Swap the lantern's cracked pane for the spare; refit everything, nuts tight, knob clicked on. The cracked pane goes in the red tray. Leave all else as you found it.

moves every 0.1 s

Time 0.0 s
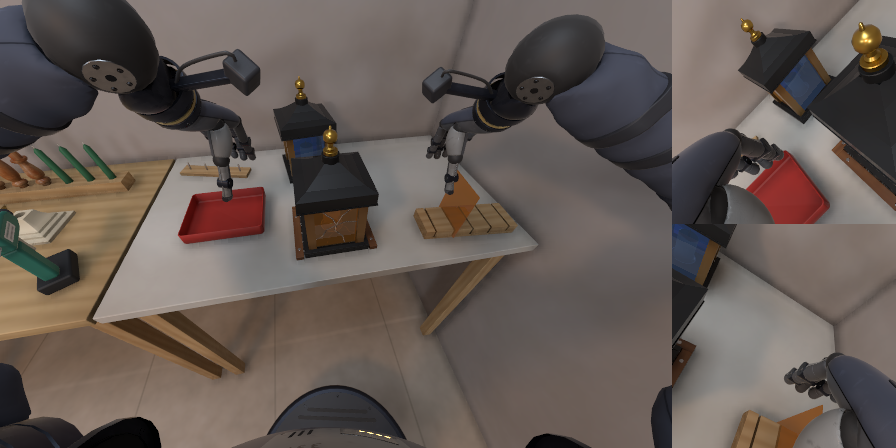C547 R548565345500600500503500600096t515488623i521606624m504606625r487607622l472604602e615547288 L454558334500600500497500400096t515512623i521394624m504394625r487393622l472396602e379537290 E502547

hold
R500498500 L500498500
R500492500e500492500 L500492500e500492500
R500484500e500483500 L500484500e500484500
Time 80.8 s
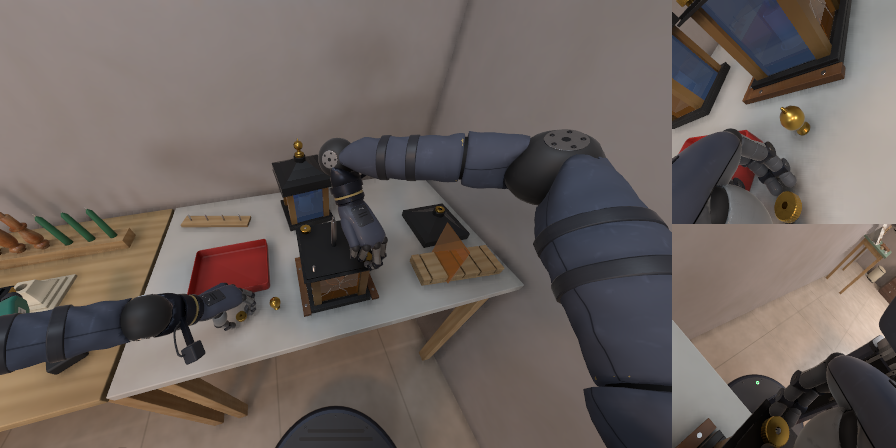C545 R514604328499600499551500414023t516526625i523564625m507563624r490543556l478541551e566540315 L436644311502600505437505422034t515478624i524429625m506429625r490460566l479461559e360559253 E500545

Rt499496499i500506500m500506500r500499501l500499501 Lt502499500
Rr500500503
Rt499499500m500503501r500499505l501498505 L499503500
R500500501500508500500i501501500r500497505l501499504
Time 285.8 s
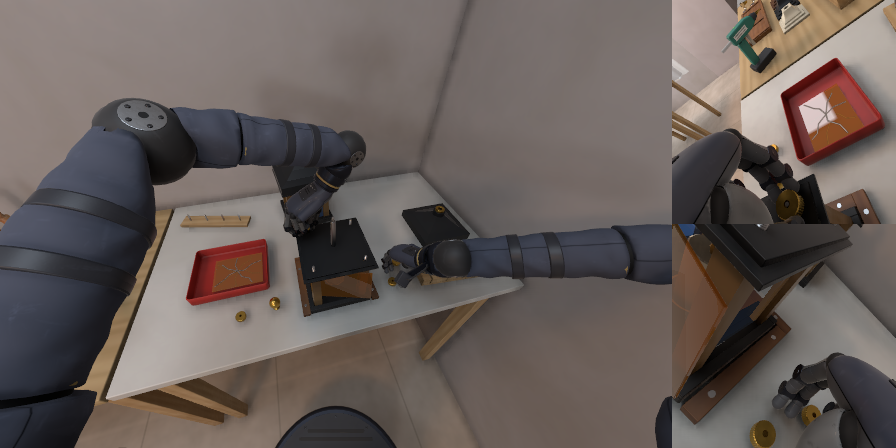C545 R538638337500600500454500589037t514521624i524573625m507572625r490540566l479540560e615552288 L477604350501600500592499539017t515469624i524437625m506437624r490460564l479461557e441532314 E500545

L498499500500537500500t503474490i497514496m500510496r500500497l500500498
L498499500500550500500t503477491i498512496m500509496r500500497l500500498e484480493
L498499500500553500500t502481494i498510497m500507498r500500497l500500498
L499500500500553500500t501487496i499507498m500504499l500499498
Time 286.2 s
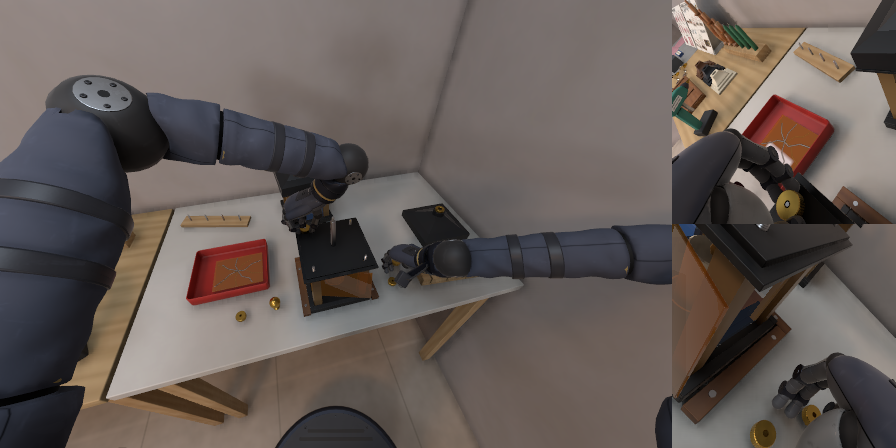C545 R538638337500600500454500589037t514521624i524573625m507572625r490540566l479540560e615553289 L477604350501600500597499477017t515469624i524437625m506437624r490460560l479460554e435525312 E500545

L499500500500553500500t501490498i499505499m500502500r500499497l500499498e462496494
L499500500501553500500t500493498i499504499m500501500l500499498
L499500500501553500500t500495499i499503499m500499500r500499499l500499499
L500500500500553500500t500496499r500498500e454498485
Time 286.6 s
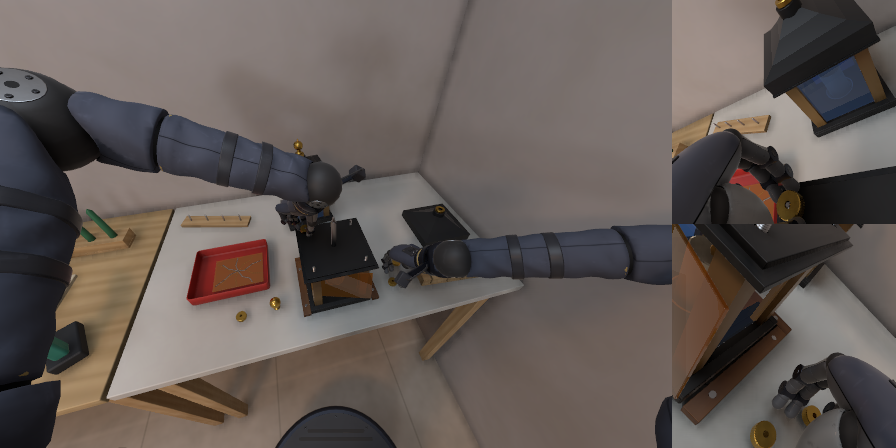C545 R538638337500600500454500589037t514521624i524573625m507572625r490540566l479540560e616553289 L477604350500600500561500421019t515471624i524437625m506437625r490459557l478459552e419524309 E500545

L500500500500553499500t500495499r500499501l500500501
L499500500500553499500t500491498i499505499m500503499e454505481
L499500500500553499500t501486496i499508498m500506498r499499500
L500500500500548499500t501484495i499509498r499499499l500500499e467506483
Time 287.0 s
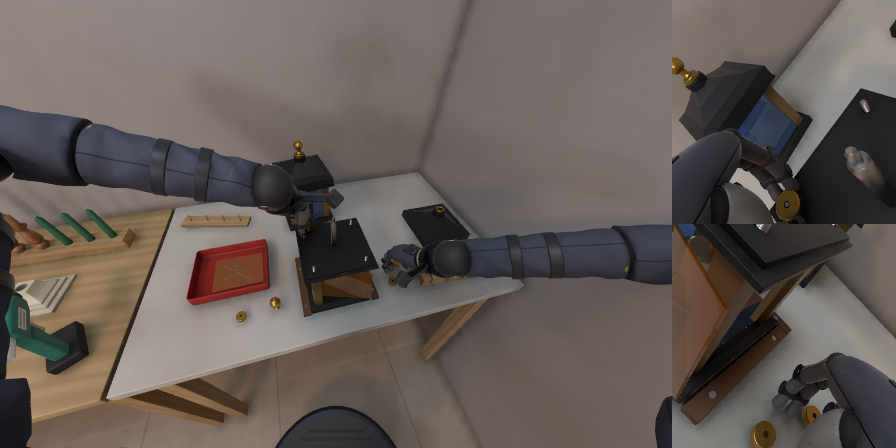C545 R538638337500600500454500589037t514521624i524573625m507572625r490540566l479540560e616553289 L477604350500600499478499402019t515470624i524436626m506436625r490458558l478459552e401525301 E500545

L500500500500540499500t500486496
L500500500500536500500t500487496r500499498l500499499
L500500500500534499500t500489497i499508498
L500499500500532499500t500490497i499506498m500504499
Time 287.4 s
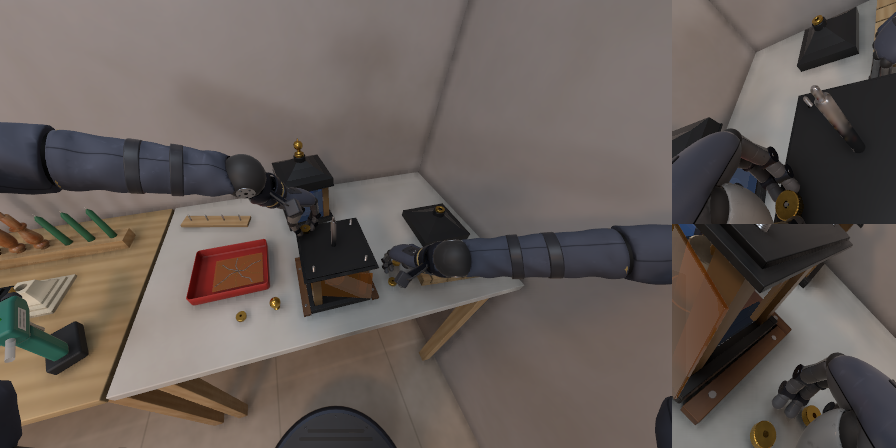C545 R538638337500600500454500589037t514521624i524573625m507572625r490540566l479540560e615553289 L477604350500600499430499429018t515469624i524437626m506436625r490457556l478458551e393528297 E500545

L500499500501532499500t500492498m500503499e487535502
L501500500501534500500t500494499i499504499m500502500l501500500e489550506
L500500500500538500500m500502499r500501501e497554509
L500500500500542500500l501501501e508544512
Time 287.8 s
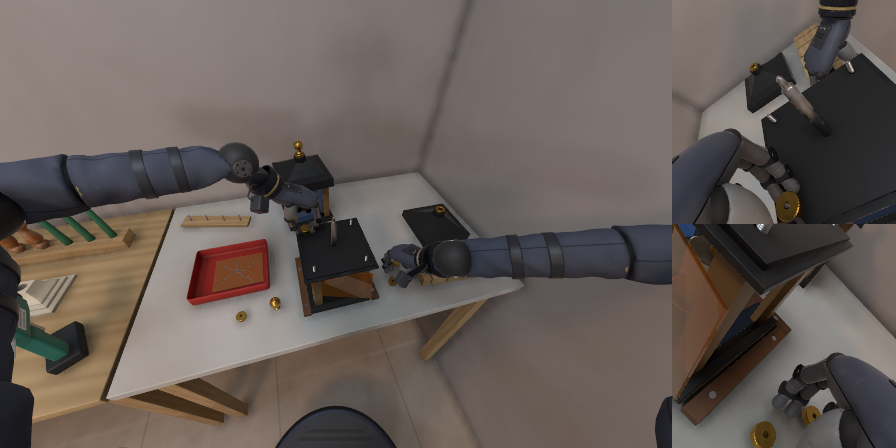C545 R538638337500600500455500589037t514521624i524573625m507572625r490540566l479540560e616553289 L477604350500600500404500471019t514470624i524437626m506436625r490457556l478458551e390546300 E500545

L500500500500546500500t500494498m500502499
L500500500500550500500t500496499i500503499m500501500r500500502l500501502
L500500500500553500500t500497499r500501502l500501502
L500500500500554500500t500495499r500501503l501501503e545503523
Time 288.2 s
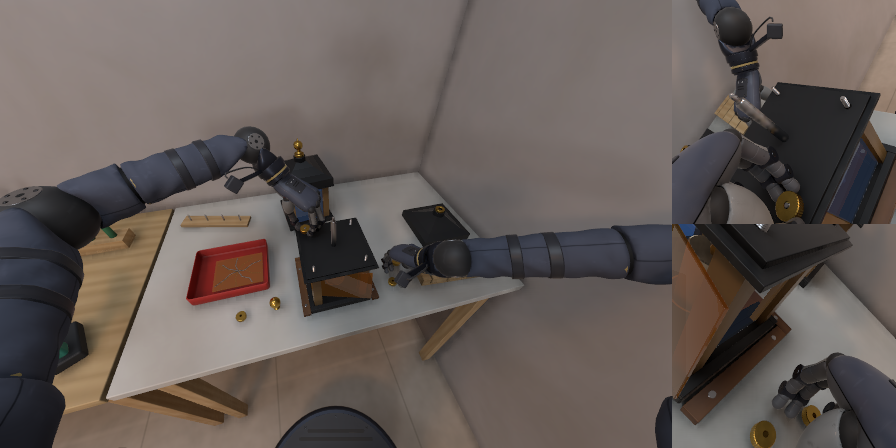C545 R538638337500600500455500589037t514521624i524573625m507572625r490540566l479540560e616552289 L477604350500600500409500541020t514471624i524437626m506436625r490458558l478459553e401556308 E500545

L500500499500553500500t501493498i499504499m500502499l501500501
L500500499501553501500t501492498m500503499r500499500e550492519
L501500499501553501500i499504499r500499498l500499499
L501499500501554501500t501490498i499504499m500503499l500499498e549488510
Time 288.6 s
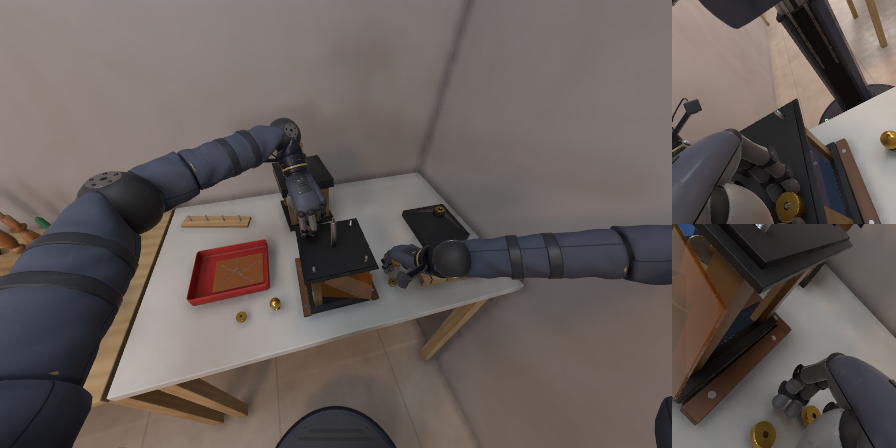C545 R538639337500600500454500589037t514521624i524573625m507572625r490540566l479540560e615553289 L477604350501600500463501593019t515471624i524437625m506437625r490458559l479459554e421555315 E500545

L500500500501554501500r500499497e544483507
L500499499501552502500t499491498m500502499e537475503
L500500499501536502500t499497499i500502500m500501500r499500500
Lt500501500i500499500m500499500r500501502l500500501e510491500
